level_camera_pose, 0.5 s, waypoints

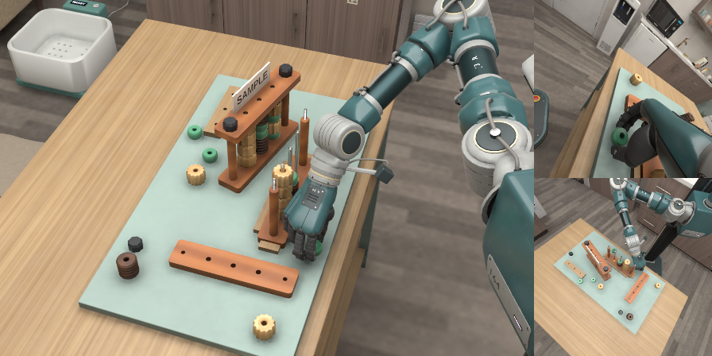R 85 1030 809, 0 100 0, -52 0 -86, 28, tips 15 22 125, 24 64 125, 6 65 125, -10 41 66, -22 39 59. Base. Camera 1064, 0 72 69, 100 0 0
R521758452500600500448500414028t500500500i500500500m500500500r500500500l500500500 B500500500

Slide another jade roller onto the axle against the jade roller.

R521743453500600500448500414012t501509498i499495499m500496498r500500495l501501495
